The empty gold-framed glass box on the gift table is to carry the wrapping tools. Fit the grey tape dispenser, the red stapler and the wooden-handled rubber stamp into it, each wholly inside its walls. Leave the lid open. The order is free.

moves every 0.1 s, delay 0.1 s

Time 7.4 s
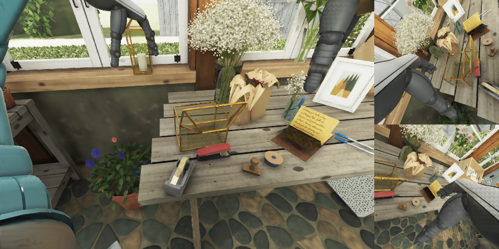C539 R546523313500600500560500580096t515488623i521606624m504606625e578499242 L465529353500600500440500420096t515512623i521394624m504394625e397527320

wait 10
R500504501 L501503501e502508504
R501511501e503511503 L501511501e509520511
R502519502e505519505 L501520502e513532516
R501521502e505521505 L501522502e514535516
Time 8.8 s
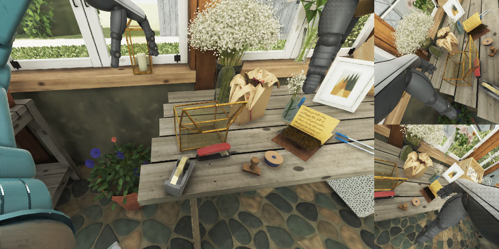C539 R546524312500600500560500580096t515488623i521606624m504606625e578499242 L465529353500600500440500420096t515512623i521394624m504394625e399530321

R499516500e504517504 L500516500e514531515
R498507497e502508501 L498507497e513521513
Re500501500 L498501497e509510508
hold
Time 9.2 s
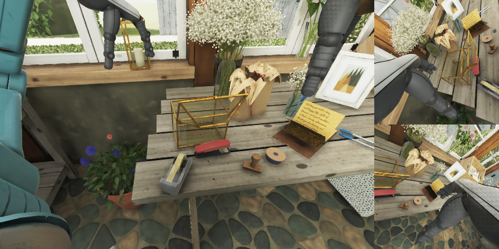C539 R543523310500600500560500580096t515488623i521606624m504606625e578498240 L463528350500600500440500420096t515512623i521394624m504394625e402535324

R500500500
hold
hold
hold
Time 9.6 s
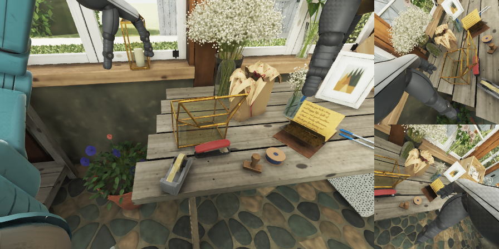C539 R543523309500600500560500580096t515488623i521606624m504606625e578498241 L463528350500600500440500420096t515512623i521394624m504394625e403536325

hold
hold
L502504499500504500500t500496501i500505501m500505500
L505509497499509501500t500490501i500510501m500511500e491500495
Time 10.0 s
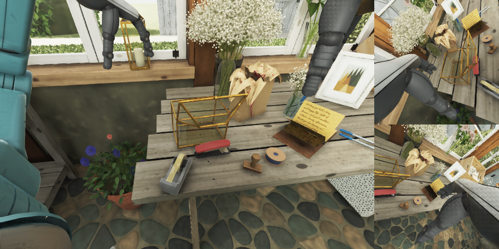C539 R543523309500600500560500580096t515488623i521606624m504606625e578498241 L463528350500600500440500420096t515512623i521394624m504394625e403536325

L507514495498512502500t500492501i500509501m500512500
L508517493498515502500t500494500m500505500
L510521492498517502500t500495500i500504500m500504500
L511522492498518502500t500491501i500506501
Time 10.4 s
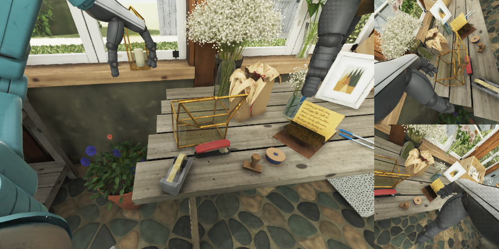C539 R543523310500600500560500580096t515488623i521606624m504606625e578498241 L465534348497600498427497431083t515503624i521404626m504405625e400537323

L510523492498518502500t500498500i500501500
L510524491498519502500t500493500i500503500m500502500
L510526490498519503500t500483500i500509500m500506500
L510529490498518504500t500499500i500499500m500501500
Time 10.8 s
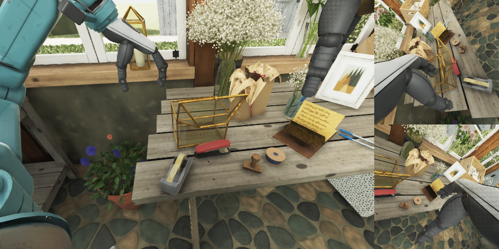C539 R543523310500600500560500580096t515488623i521606624m504606625e578498241 L470544344493600497412492454073t515496625i521408626m504408625e398539322

L510534489499518504500t500508499i500496499m500498500
L511537488499518504500
L512540490499518505500
L514541493499518505500t500502500
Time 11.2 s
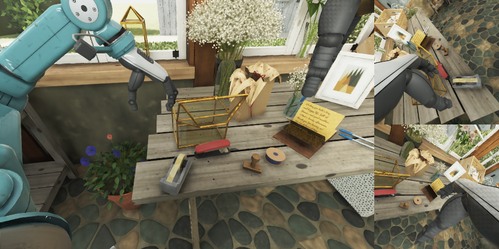C539 R543523310500600500560500580096t515488623i521606624m504606625e578498241 L474558339486599498403486479073t515497624i521408625m504408625e397541321

L515541496499518504500
L516541498500518503500
L517540500500518503500
L517539501500518503500
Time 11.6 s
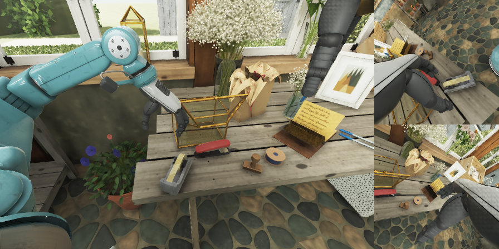C539 R543523310500600500560500580096t515488623i521606624m504606625e578498241 L480575337480598501402479506076t515499624i521408625m504408625e401546325

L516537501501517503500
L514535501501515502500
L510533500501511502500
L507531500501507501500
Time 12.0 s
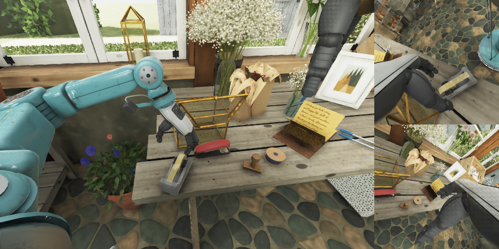C539 R543523310500600500560500580096t515488623i521606624m504606625e578498241 L486591338476597507408475530076t515499624i521408625m504408625e409554329

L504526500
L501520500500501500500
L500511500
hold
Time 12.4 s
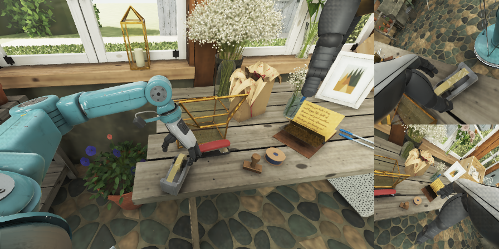C539 R543523310500600500560500580096t515488623i521606624m504606625e578498241 L488603338476597509410474535076t515499624i521408625m504408625e411558329

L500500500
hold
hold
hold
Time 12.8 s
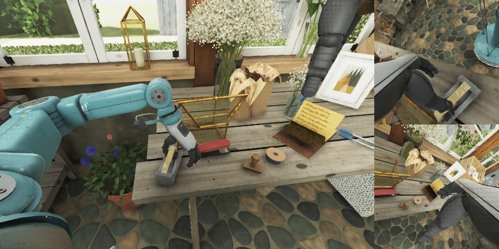C539 R543523310500600500560500580096t515488623i521606624m504606625e578498241 L488604338476597509410474535076t515499624i521408625m504408625e411558329

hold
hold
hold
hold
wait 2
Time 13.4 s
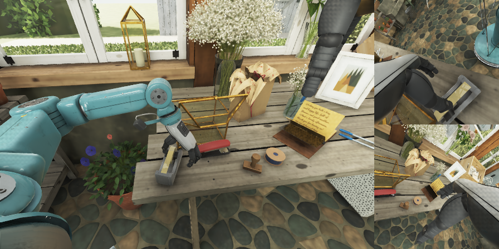C539 R543523310500600500560500580096t515488623i521606624m504606625e578498241 L488604338476597509410474535076t515499624i521408625m504408625e411558329

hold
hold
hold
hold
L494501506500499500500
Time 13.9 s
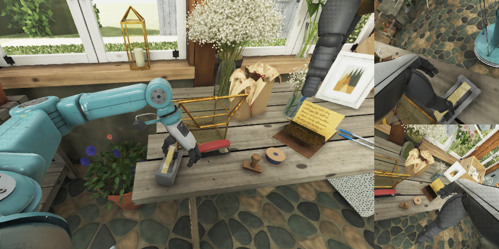C539 R543523310500600500560500580096t515488623i521606624m504606625e578498241 L488604338476597509410474535076t515499624i521408625m504408625e411558329

L488502512500498500500
L483505517500497500500
L483510517500496500500
L489518512
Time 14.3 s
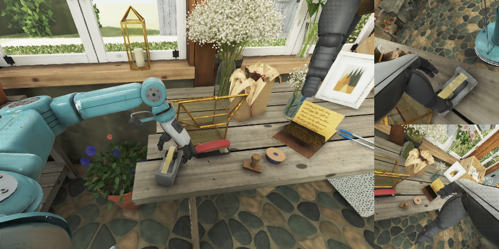C539 R543523310500600500560500580096t515488623i521606624m504606625e578498241 L483605343475597508409474532076t515499624i521408625m504408625e408557327

L495524505
L499524501e498502499
L500521500
L500516500
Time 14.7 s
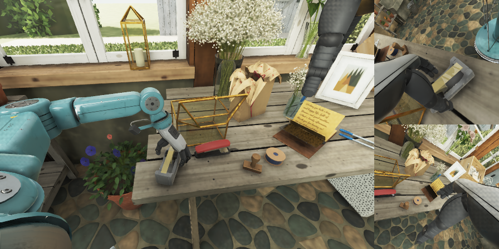C539 R543523309500600500560500580096t515488623i521606624m504606625e578498241 L481614345475597508408474531076t515499624i521408625m504408625e406557326

L500513499
L500507500
hold
hold
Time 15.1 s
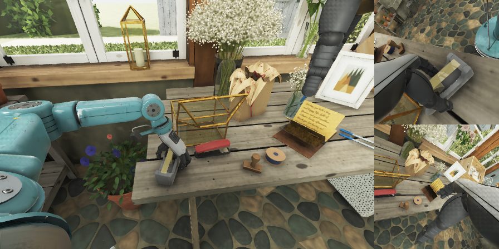C539 R543523309500600500560500580096t515488623i521606624m504606625e578498241 L481619345475597508409474531076t515499624i521408625m504408625e406559326

hold
hold
hold
hold
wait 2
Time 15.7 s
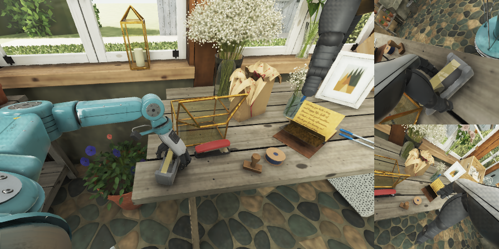C539 R543523309500600500560500580096t515488623i521606624m504606625e578498241 L481619345475597508408474531076t515499624i521408625m504408625e406559326

Lt500494500i500507500m500505500
hold
Lt500494500i500506500m500505500
Lt500495500i500506500m500505500
Lt500495500i500506500m500505500
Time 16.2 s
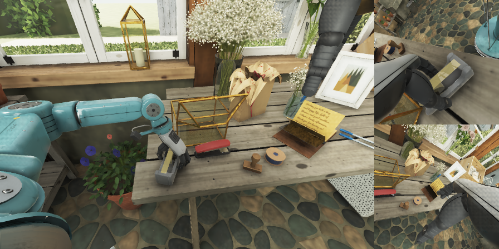C539 R543523309500600500560500580096t515488623i521606624m504606625e578498241 L481618345475597508408474531064t515493624i521415625m504413625e406559326

Lt500495500i500501500m500505500
Lt499500500m500505500
Lt500501500m500505500
Lt500494500i500505500m500502500
Lt501477498i500515499m500506499
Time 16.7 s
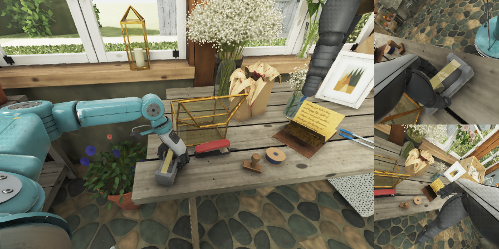C539 R543523309500600500560500580096t515488623i521606624m504606625e578498241 L481618345475597508408474531058t515491624i521416625m504418626e406559326

Lt502463492i499523496m500511497
Lt503460490i499526496m500513497
L500496500t503460489i499528495m500515497
L500488500
L498478500501498500500i500529494m501516496
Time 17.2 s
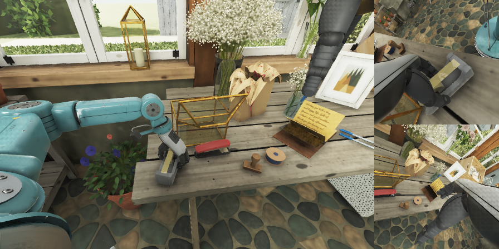C539 R543523309500600500560500580096t515488623i521606624m504606625e578498241 L481618345476597508408474531054t515487624i521417625m504418626e406559326

L493468500501494500500t503462489
L486460501500489500500
L479457502499485500500
L475457503499482500500
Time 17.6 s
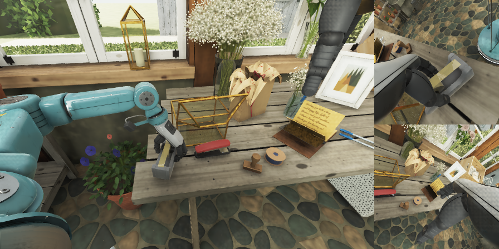C539 R543523309500600500560500580096t515488623i521606624m504606625e578498240 L477606345475597506406474523053t516486624i522417626m505418626e402553324

L474458503499481500500
L475459505499481500500
L478460508499481499500
L483462511500481499500
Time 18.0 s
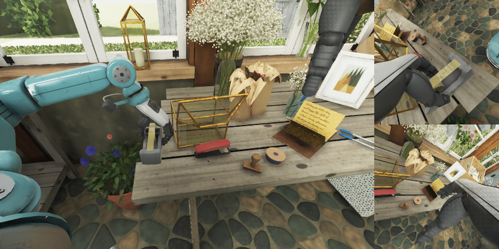C539 R543523309500600500560500580096t515488623i521606624m504606625e578498240 L467589347475597498403475497053t515486624i522417626m505418626e393544317

L488465514500481500500
L493468517500481500500
L497470521500481499500
L500471523500481499500
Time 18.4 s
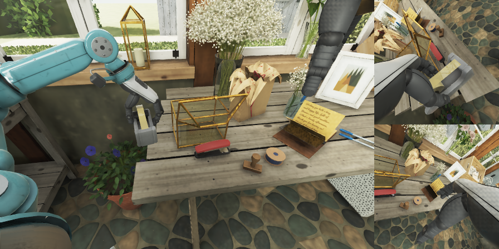C539 R543523309500600500560500580096t515488623i521606624m504606625e578498240 L461575352477597491408476470053t515486624i522417626m505418626e391541315

L503472525500481499500
L507474527500481499500
L510477529501481500500
L513481529501481500500e528502520
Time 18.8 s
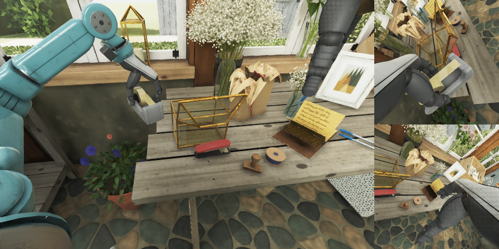C539 R543523309500600500560500580096t515488623i521606624m504606625e578498240 L462563363482597485419477445053t515486624i522417626m505418626e398544322

L515485528501481500500e528498518
L517490525501481500500
L520495522501481500500
L523499520501481500500
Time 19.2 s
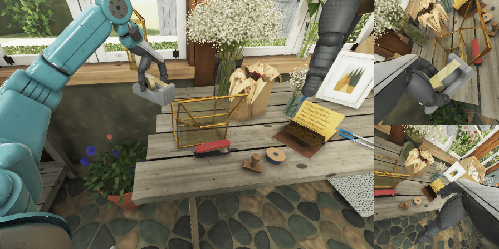C539 R543523309500600500560500580096t515488623i521606624m504606625e578498240 L468558374487597481438477425053t515486624i522417626m505418626e410544330

L524503519501481500500
L525507516501481501500
L526510514500481501500
L528513513500481501500
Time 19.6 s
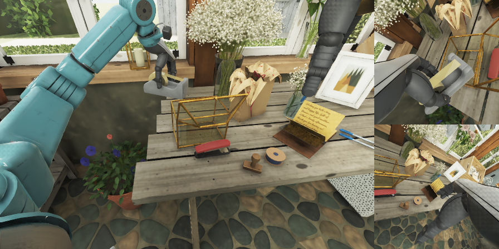C539 R543523309500600500560500580096t515488623i521606624m504606625e578498240 L478559382493597478462477410053t515486624i522417626m505418626e422544335

L529515512500481500500
L529516510500482500500
L528517508499483500500
L526517506499485500500
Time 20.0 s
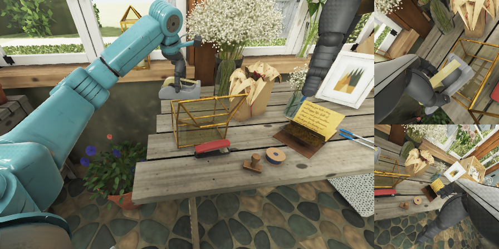C539 R543523309500600500560500580096t515488623i521606624m504606625e578498240 L490566387498597476489476404053t515486624i522417626m505418626e435546338

L523516505500487500500
L519513504500489500500
L515510502500491500500
L511507501500494500500
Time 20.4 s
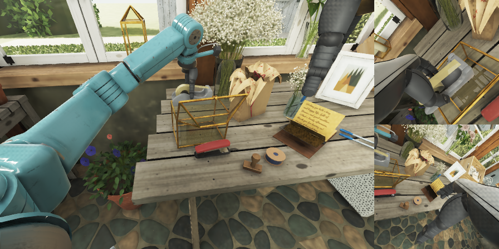C539 R543523309500600500560500580096t515488623i521606624m504606625e578498240 L501573390503597475508475404053t515486624i522417626m505418626e445548339

L505503501500497500500
hold
hold
L500497499t504462489
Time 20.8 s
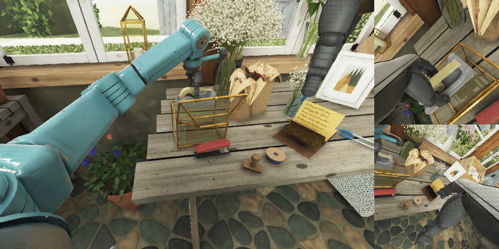C539 R543523309500600500560500580096t515488623i521606624m504606625e578498240 L503576390504597475514474404053t515486624i522417626m505418626e449549339

hold
hold
L500497499
hold
hold
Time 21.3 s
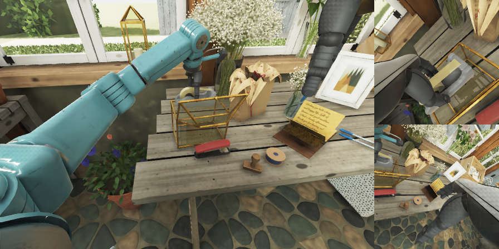C539 R543523309500600500560500580096t515488623i521606624m504606625e578498240 L503576390504597475514474404053t516486624i522417626m505418626e449549339

hold
hold
hold
hold
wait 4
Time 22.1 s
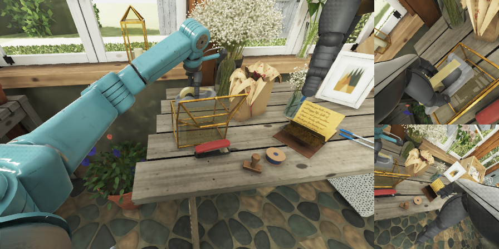C539 R543523309500600500560500580096t515488623i521606624m504606625e578498240 L503576390504597475514474404053t516486624i522417626m505418626e449548339

hold
hold
hold
hold
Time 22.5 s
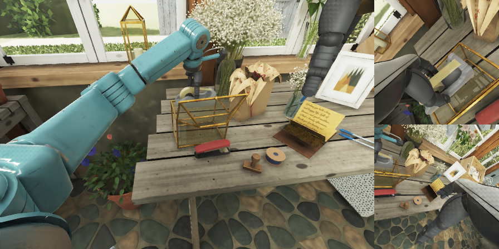C539 R543523309500600500560500580096t515488623i521606624m504606625e578498240 L503576390504597475514474404053t516486624i522417626m505418626e449549339

hold
Le496494500
Le493486501
Le492480501
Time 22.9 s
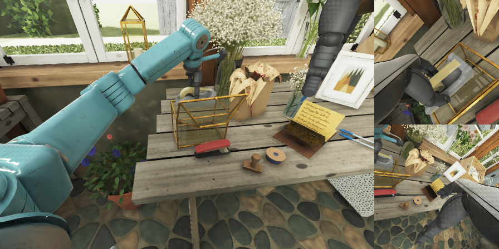C539 R543523309500600500560500580096t515488623i521606624m504606625e578498240 L504576390504597475514474404053t516486624i522417626m505418626e448548339

Le492480500
Le493480499
Le494480499
Le495480498
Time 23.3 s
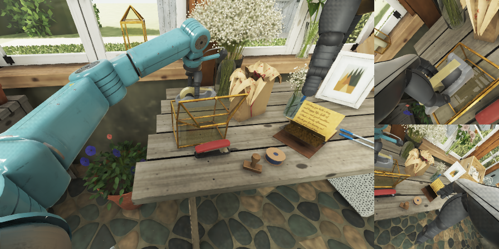C539 R543523309500600500560500580096t515488623i521606624m504606625e578498240 L503576390504597475514474404053t516486624i522417626m505418626e445540339

Le497480498
Le498478497
Le499480497
Le499481496
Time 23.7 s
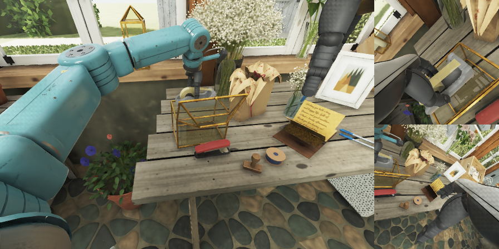C539 R543523309500600500560500580096t515488623i521606624m504606625e578498240 L503576390504597475514474404053t516486624i522417626m505418626e443531338

Le501480496
Le501480495
Le502483496
hold
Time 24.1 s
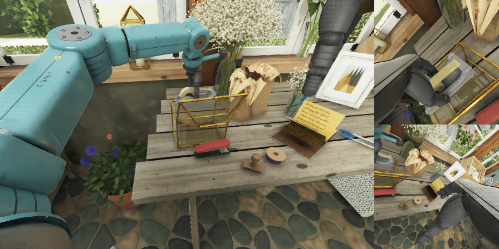C539 R543523309500600500560500580096t515488623i521606624m504606625e578498240 L503576390504597475514474404053t516486624i522417626m505418626e444523337

hold
hold
hold
hold
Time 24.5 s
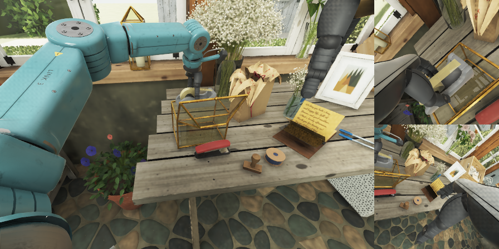C539 R544524310500600500560500580096t515488623i521606624m504606625e578498241 L504576390504597475514474404053t516486624i522417626m505418626e444522336

hold
hold
hold
L500502499500503500500
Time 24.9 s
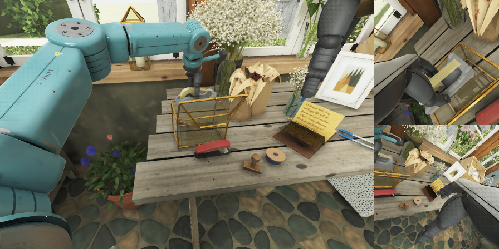C539 R544523310500600500560500580096t515488623i521606624m504606625e578498241 L504576390504597475514474404053t516486624i522417626m505418626e444522336

L501508498499505500500
L501518499499504501500
L500528500499502500500
L500536500
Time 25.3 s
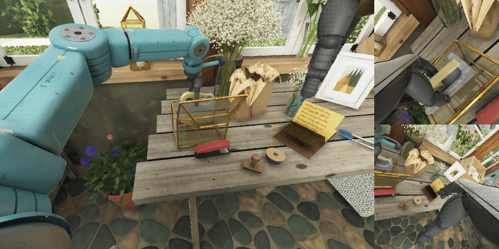C539 R544523310500600500560500580096t515488623i521606624m504606625e578498241 L504582390502596473509473404053t516486624i522417626m505418626e444524337

L499538500
L500538499e502513503
L500538500e504514503
L500534500e505514503
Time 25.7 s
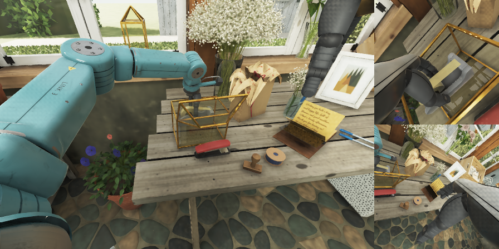C539 R543523309500600500560500580096t515488623i521606624m504606625e578498240 L504599389502596473508473404053t516486624i522417626m505418626e444530338

L499529500
L499524499
L500521500
L500515501
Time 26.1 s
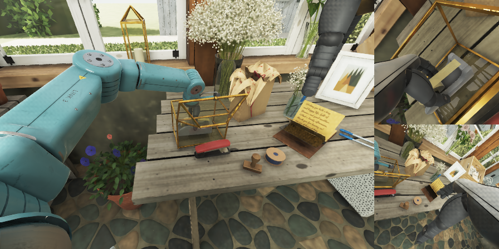C539 R543523309500600500560500580096t515488623i521606624m504606625e578498240 L503612390503596473508473404053t516486624i522417626m505418626e446536339

L500510500
L500504500
hold
hold
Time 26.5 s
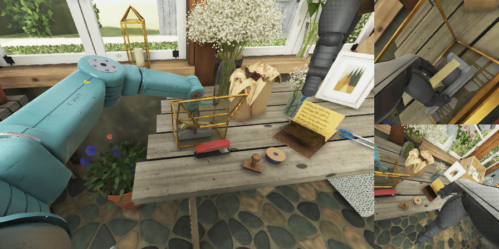C539 R543523309500600500560500580096t515488623i521606624m504606625e578498241 L503616390503596473508473404053t516486624i522417626m505418626e447539339

hold
hold
hold
hold
hold
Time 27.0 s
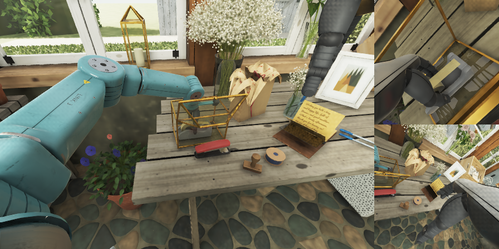C539 R543523309500600500560500580096t515488623i521606624m504606625e578498241 L503616390503596473508473404053t516486624i522417626m505418626e446539339

hold
hold
hold
hold
hold
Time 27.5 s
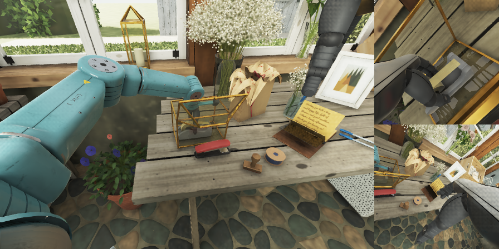C539 R543523309500600500560500580096t515488623i521606624m504606625e578498241 L503616390503596473508473404053t516486624i522417626m505418626e446539339

hold
hold
hold
hold
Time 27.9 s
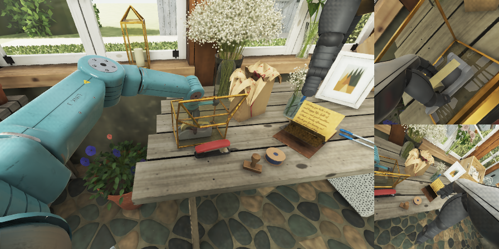C539 R543523309500600500560500580096t515488623i521606624m504606625e578498241 L503616390503596473508473404053t516486624i522417626m505418626e446539339

hold
hold
hold
hold
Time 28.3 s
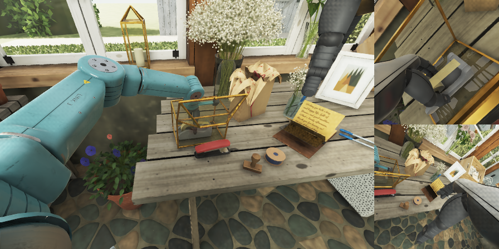C539 R543523309500600500560500580096t515488623i521606624m504606625e578498241 L503616390503596473508473404053t516486624i522417626m505418626e446539339

hold
hold
hold
hold
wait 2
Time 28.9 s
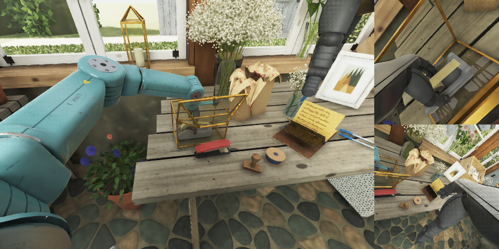C539 R543523309500600500560500580096t515488623i521606624m504606625e578498241 L503616390503596473508473404053t516486624i522417626m505418626e446539339

hold
hold
hold
hold
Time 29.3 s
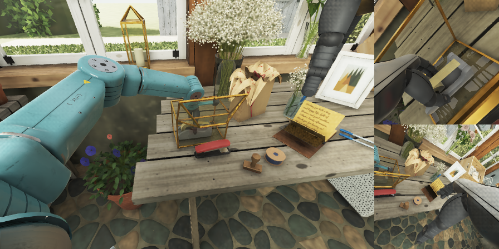C539 R543523309500600500560500580096t515488623i521606624m504606625e578498241 L503616390503596473508473404053t516486624i522417626m505418626e446539339

hold
hold
hold
hold
hold
